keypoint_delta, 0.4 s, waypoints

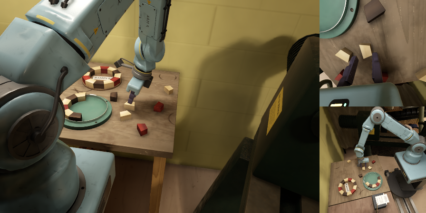R -58 461 714, -26 96 6, 21 0 98, 35. Camera 513, 5 58 81, 100 -8 0

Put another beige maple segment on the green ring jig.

R491524498502501500502501499
